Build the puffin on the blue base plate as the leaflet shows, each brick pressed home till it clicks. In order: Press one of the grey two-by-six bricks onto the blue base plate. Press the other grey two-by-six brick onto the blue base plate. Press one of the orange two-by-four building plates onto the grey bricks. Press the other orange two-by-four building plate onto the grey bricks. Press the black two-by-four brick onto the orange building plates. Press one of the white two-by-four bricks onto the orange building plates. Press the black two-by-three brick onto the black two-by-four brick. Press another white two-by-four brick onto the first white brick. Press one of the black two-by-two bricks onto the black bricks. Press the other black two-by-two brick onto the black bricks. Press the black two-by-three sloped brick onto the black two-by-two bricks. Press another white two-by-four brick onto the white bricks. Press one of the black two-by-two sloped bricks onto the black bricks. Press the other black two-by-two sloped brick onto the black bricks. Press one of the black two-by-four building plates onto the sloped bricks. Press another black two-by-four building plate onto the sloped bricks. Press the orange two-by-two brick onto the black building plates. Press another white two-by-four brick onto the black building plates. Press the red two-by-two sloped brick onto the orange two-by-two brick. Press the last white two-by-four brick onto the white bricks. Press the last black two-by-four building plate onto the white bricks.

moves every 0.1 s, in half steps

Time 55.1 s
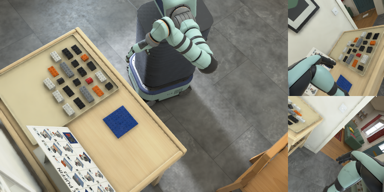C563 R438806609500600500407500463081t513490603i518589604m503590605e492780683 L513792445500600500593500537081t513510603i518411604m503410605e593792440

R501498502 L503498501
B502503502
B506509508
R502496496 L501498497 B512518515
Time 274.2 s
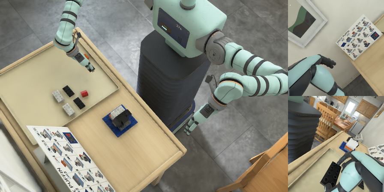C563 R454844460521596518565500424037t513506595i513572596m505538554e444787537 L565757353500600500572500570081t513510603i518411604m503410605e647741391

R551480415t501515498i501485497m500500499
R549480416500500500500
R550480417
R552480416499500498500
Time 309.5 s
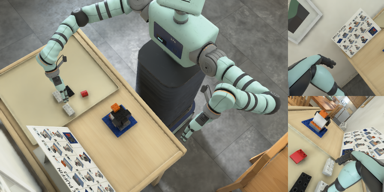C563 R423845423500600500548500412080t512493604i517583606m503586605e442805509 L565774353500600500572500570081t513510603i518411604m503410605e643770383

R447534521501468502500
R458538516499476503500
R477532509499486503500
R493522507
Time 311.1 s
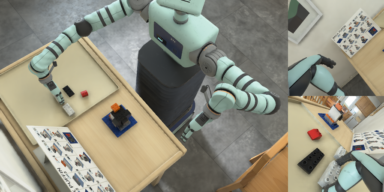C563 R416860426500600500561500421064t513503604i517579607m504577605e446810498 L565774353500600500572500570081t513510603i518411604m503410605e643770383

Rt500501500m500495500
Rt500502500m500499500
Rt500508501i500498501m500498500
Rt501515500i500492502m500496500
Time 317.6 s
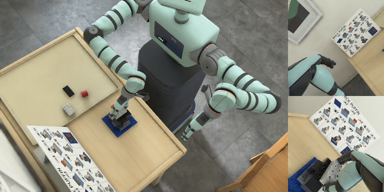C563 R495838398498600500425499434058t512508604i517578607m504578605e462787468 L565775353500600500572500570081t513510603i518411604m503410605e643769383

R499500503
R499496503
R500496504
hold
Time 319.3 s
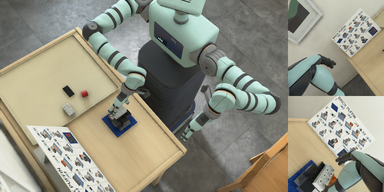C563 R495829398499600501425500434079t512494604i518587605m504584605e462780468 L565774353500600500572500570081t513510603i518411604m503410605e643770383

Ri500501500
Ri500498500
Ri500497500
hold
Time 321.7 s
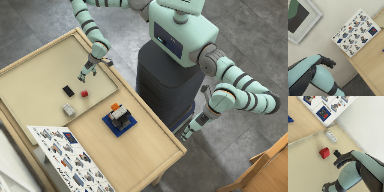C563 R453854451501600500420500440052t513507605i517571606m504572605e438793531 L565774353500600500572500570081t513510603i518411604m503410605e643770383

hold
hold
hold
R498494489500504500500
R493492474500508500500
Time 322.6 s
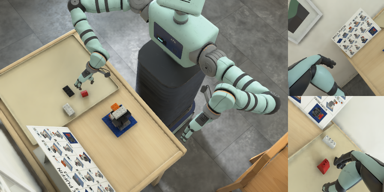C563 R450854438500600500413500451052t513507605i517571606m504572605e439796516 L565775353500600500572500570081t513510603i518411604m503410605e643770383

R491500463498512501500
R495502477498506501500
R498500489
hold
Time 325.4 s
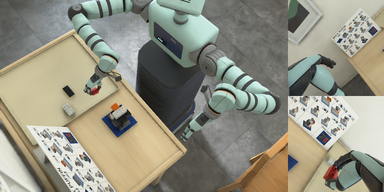C563 R466831419499600499417499444027t513518605i518557606m504557605e442785497 L565775353500600500572500570081t513510603i518411604m503410605e643770383

R581462448500486500500
R581476445500486500500
R580488446500488500500
R569500455497490499500
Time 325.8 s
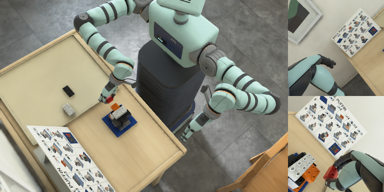C563 R483827407499600500423499437027t513518605i518557606m504557605e451780480 L565775353500600500572500570081t513510603i518411604m503410605e643770383

R554508466497492499500
R532516480
R515518493
R506512501
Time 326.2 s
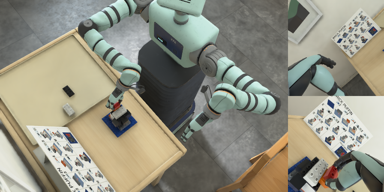C563 R490831402499600499424499435027t513518605i518557606m504557605e457783473 L565775353500600500572500570081t513510603i518411604m503410605e643770383

hold
hold
R499496503t503518496
hold
R499500503503498501500
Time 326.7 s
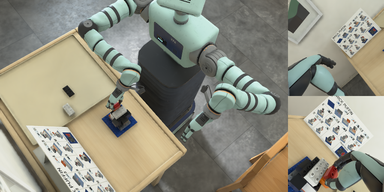C563 R490831402499600499424499435027t514518605i518557606m504557605e457783473 L565775353500600500572500570081t513510603i518411604m503410605e643770383

R497504502503496501500
R497506502
R499504503
hold
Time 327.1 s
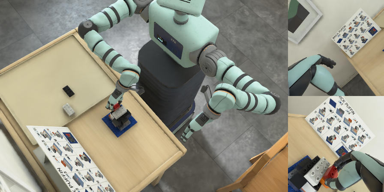C563 R489832402499600500426500433027t514518605i518557606m504557605e456784473 L565774353500600500572500570081t513510603i518411604m503410605e643770383

hold
R499496503
R499494503
R500494504500498500500
R500496504500496500500
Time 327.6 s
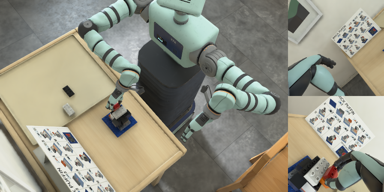C563 R489832402499600501426500433027t514518605i518557606m504557605e456784474 L565775353500600500572500570081t513510603i518411604m503410605e643770383

R500500504500496500500
R500502504
hold
R499500503
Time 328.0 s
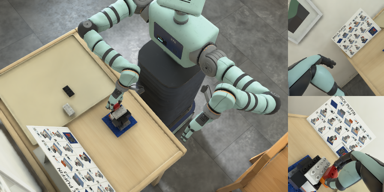C563 R489833402499600501427500431027t514518605i518557606m504557605e456785474 L565774353500600500572500570081t513510603i518411604m503410605e643770383

hold
hold
R499504503t501521494i498486496m500494498
R499508503t502531488i498479492m500490496
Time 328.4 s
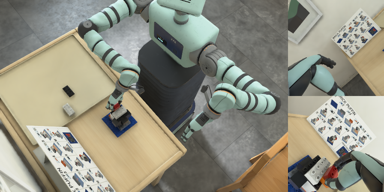C563 R489833402499600501427500431026t514518605i517557606m504557605e456785474 L565774353500600500572500570081t513510603i518411604m503410605e643770383

R499512503t503534487i499478491m500489496
R499514503
R499516503t503533487
R499516503
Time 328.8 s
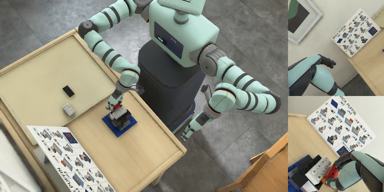C563 R489834402499600500427499432025t514519604i519556605m504556605e456786474 L565774353500600500572500570081t513510603i518411604m503410605e643770383

hold
hold
R499508503
R499504503
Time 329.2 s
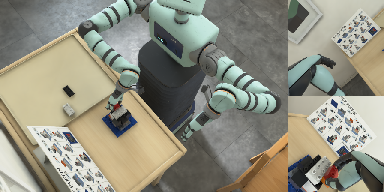C563 R489834402499600500427500432025t514518604i519556605m504556605e456786474 L565775353500600500572500570081t513510603i518411604m503410605e643770383

R499502503
R499498503
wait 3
Rt501518495i499489496m500495498
R500498504t500499500i500499500m500499500
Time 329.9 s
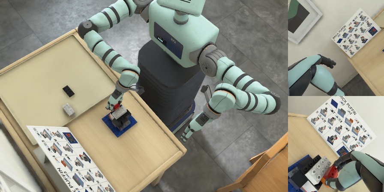C563 R489834402499600501427500432026t514518605i519556605m504557605e456785474 L565774353500600500572500570081t513510603i518411604m503410605e643770383

R500496504i500501500m500501500
Rt500499500i500501500m500501500
R501494502t500499500i500502500m500502500
R501492502t500498500i500503500m500503500
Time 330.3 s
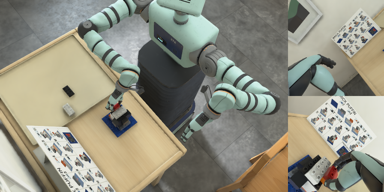C563 R489833402499600501427500431031t514515605i519558606m504558605e456785474 L565774353500600500572500570081t513510603i518411604m503410605e643770383

R500484504t500494500i500508500m500508500
R500474504t499494500i499508500m500508500
R499468503t499497500
R499464503
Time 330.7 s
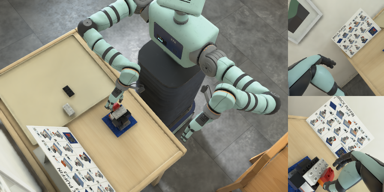C563 R489829402499600501427500431044t513510605i518566606m504566605e456782474 L565774353500600500572500570081t513510603i518411604m503410605e643770383

R499470503
R499478503t500501500
hold
hold
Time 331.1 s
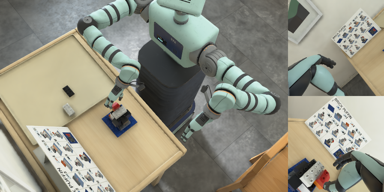C563 R489824402499600501427500431044t513511605i518567606m504567605e456779474 L565774353500600500572500570081t513510603i518411604m503410605e643770383

hold
R484496505499492498500t500495500i500506500m500506500
R465496508499482498500t500489500i500511500m500511500
R447498509500472500500t500485500i500515500m500516500
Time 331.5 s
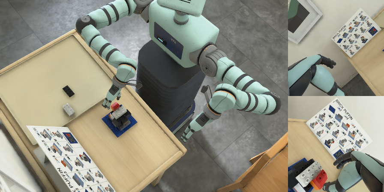C563 R486824403500600501432500427053t513507605i518573606m504572605e453781478 L565775353500600500572500570081t513510603i518411604m503410605e643770383

R438498510500466500500t500485499i500513500m500514500
R437498508500464500500t500491499i500509499
R441498508498462501500
R444498509498462501500
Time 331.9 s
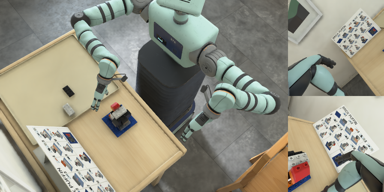C563 R472824404499600501455500411081t513493604i518586605m504586605e446789490 L565774353500600500572500570081t513510603i518411604m503410605e643770383

R447498509500462500500e483534541
R447502509500462500500
R449508508499462498500
R450514507500462500500
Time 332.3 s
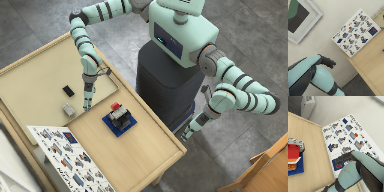C563 R460826405500600501482501402081t513492604i518587605m504586605e443795498 L565774353500600500572500570081t513510603i518411604m503410605e643770383

R455520507498462501500
R458522507498462501500
R459526509500462500500
R460530508500462500500
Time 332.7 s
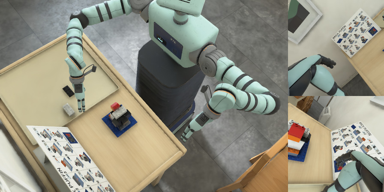C563 R450831406500600500512500401081t513492604i518587605m504586605e442801501 L565774353500600500572500570081t513510603i518411604m503410605e643770383

R459530506500462500500
R459532506500462500500
R458534507498464501500
R458536507499464503500
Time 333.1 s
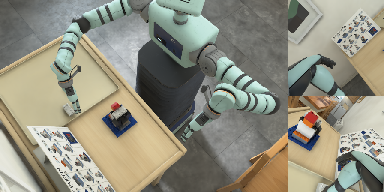C563 R441839407501600500540500408081t513492604i518587605m504586605e444806498 L565774353500600500572500570081t513510603i518411604m503410605e643770383

R458540507501462502500
R459546506500464500500
R465546505498468501500
R480538505499480503500
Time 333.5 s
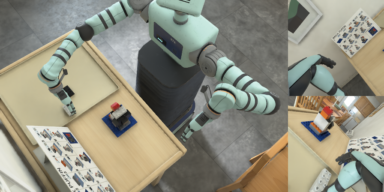C563 R432849408501600500563499423081t513492604i518587605m504586605e450807488 L565774353500600500572500570081t513510603i518411604m503410605e643770383

R493528504
R498512504
R500502504
hold
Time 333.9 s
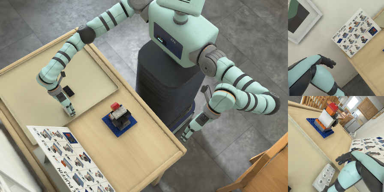C563 R431854408500600500566500424081t513492604i518587605m504586605e451808486 L565774353500600500572500570081t513510603i518411604m503410605e643770383

hold
R502508503t500505501i500496501m500498500
R502518503t500507501i500494501m500495500
R502522503t500506500i500494500
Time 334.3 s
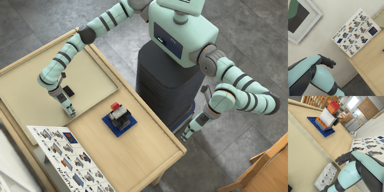C563 R431856408500600500565500424075t513496605i518583606m504584605e452809485 L565775353500600500572500570081t513510603i518411604m503410605e643770383

R500522504t500504500i500496500m500495500
R500514504t500503500i500497500m500495500
R502506503t500504500i500496500m500495500
Rt500504500m500495500
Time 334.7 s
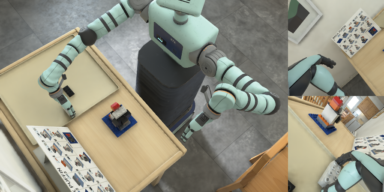C563 R431860408500600500565500424064t513501605i518578606m504578605e453811485 L565774353500600500572500570081t513510603i518411604m503410605e643770383

Rt500504500i500497500m500495500
Rt500499500i500501500m500499500
Rt500506500i500497500m500499500
Rt500513500i499493500m500497499
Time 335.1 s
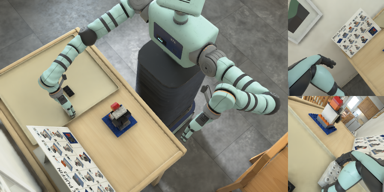C563 R431860408500600500565500424062t513502605i518577606m504576605e453811485 L565775353500600500572500570081t513510603i518411604m503410605e643770383

Rt500518499i499489500m500495499
Rm500494499
Rt501517499i500488500m500493500
Rm500492500
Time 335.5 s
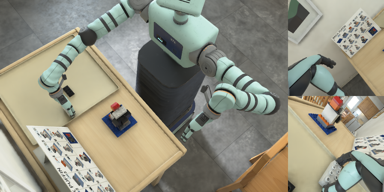C563 R431860408500600500565500424059t513504605i517576605m504576605e453811485 L565774353500600500572500570081t513510603i518411604m503410605e643770383

hold
hold
R501480506
R503460505500504500500
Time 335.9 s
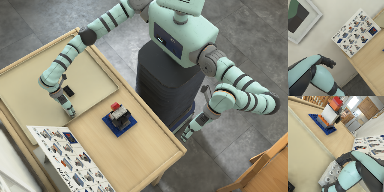C563 R431859408500600500565500424059t513504605i518575605m504575605e452811486 L565775353500600500572500570081t513510603i518411604m503410605e643770383

R513442502500514500500
R527432498500526500500
R538436497500534500500
R547444497499536498500
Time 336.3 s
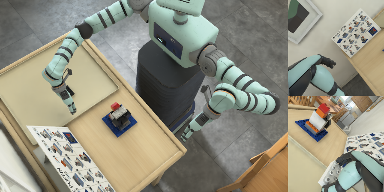C563 R436846407499600501551501414059t513504605i518575606m504575605e447809494 L565774353500600500572500570081t513510603i518411604m503410605e643770383

R549452496499536498500
R548456494499538498500
R548460494499538498500
R546460495499536498500
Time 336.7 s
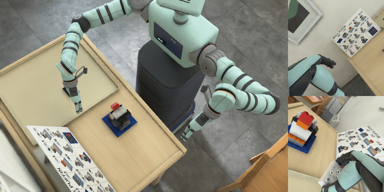C563 R447836405499600500524500403059t513504605i518575606m504575605e444805499 L565775353500600500572500570081t513510603i518411604m503410605e643770383

R545462496499536498500
R546462495499538498500
R546464495499538498500
R548468494499536498500
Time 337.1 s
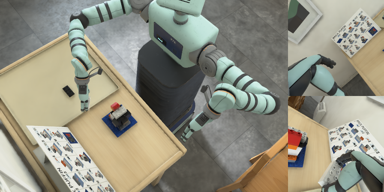C563 R457829404500600500495500400059t513504605i518575606m504575605e443798498 L565774353500600500572500570081t513510603i518411604m503410605e643770383

R550470493500536500500
R551472494500538500500
R552476493499538498500
R557482493499538498500
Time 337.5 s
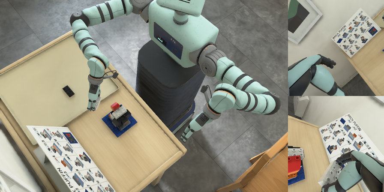C563 R468823402500600499467499406059t513504605i518575606m504575605e445791491 L565775353500600500572500570081t513510603i518411604m503410605e643770383

R559484492500538500500
R559486492502538499500
R564490493502538499500t499517499i500489500m500493499
R567494491500536500500
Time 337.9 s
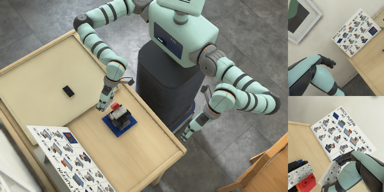C563 R482821399500600500441500419059t513504605i518575606m504575605e452783479 L565775353500600500572500570081t513510603i518411604m503410605e643770383

R567500491500534500500
R561508493500530500500
R540516496498518501500
R519518500499506498500
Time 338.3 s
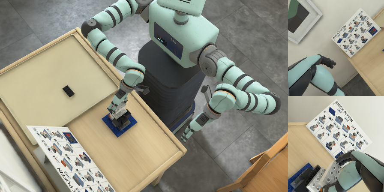C563 R494824397499600500425499433059t512504605i518575606m504576605e461777469 L565775353500600500572500570081t513510603i518411604m503410605e643770383

R507512503499502498500
Rt502517499
hold
hold
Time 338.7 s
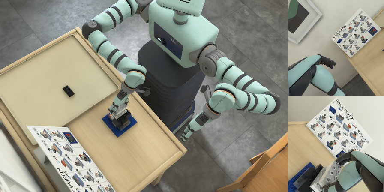C563 R495826397500600499425499434059t513504605i518575606m504575605e462778468 L565774353500600500572500570081t513510603i518411604m503410605e643770383

R499508503
R497522502
R498524504
R498518504
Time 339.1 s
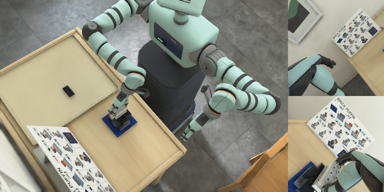C563 R495830397500600500425499434059t513504605i518575606m504575605e462781468 L565775353500600500572500570081t513510603i518411604m503410605e643770383

R500508504
hold
hold
hold
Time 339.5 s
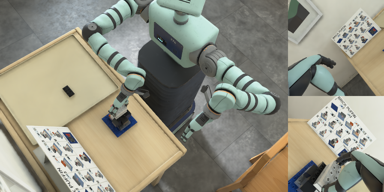C563 R495831397500600499425499434059t513504605i518575606m504575605e461782468 L565774353500600500572500570081t513510603i518411604m503410605e643770383

R499498503
R498500504501500497500
R498502504
R499502503
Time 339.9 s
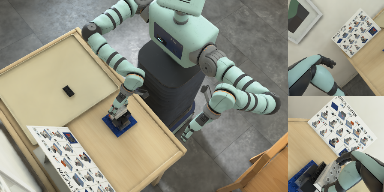C563 R495832397501600500425501434059t513504605i518575606m504575605e461782468 L565775353500600500572500570081t513510603i518411604m503410605e643770383

R499502503
hold
hold
hold
R499504503t501527497i499483499m500490499
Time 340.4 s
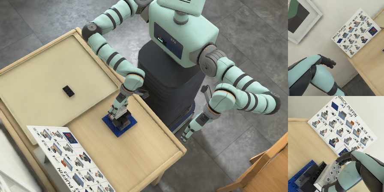C563 R494832397501600500425500434059t513504605i518575606m504575605e461783468 L565775353500600500572500570081t513510603i518411604m503410605e643770383

R499510503t502535494i499478498m500487499
R500514504t502536493
R499520503i500477497m500487498
R499524503m500486498
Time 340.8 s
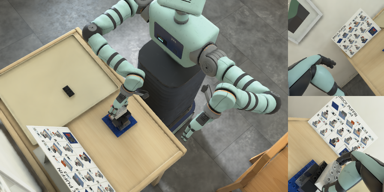C563 R495834397500600499425500434058t513504605i518574605m504575605e461784468 L565774353500600500572500570081t513510603i518411604m503410605e643770383

R499522503
hold
hold
R499512503
R499506503
